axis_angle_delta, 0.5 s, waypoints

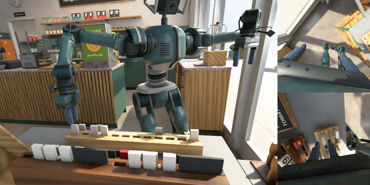R 186 -576 120, 0 0 -100, -83 56 0, 26. L 373 238 307, 0 0 -100, 0 -100 0, 110. Base. Camera 839 -545 414, -87 38 -30, 42 91 -5

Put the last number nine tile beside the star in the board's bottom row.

right position: 0.0 0.1 -3.2; rotation: 0.73 0.59 0.34 0.1
base: 0.0 0.0 0.0
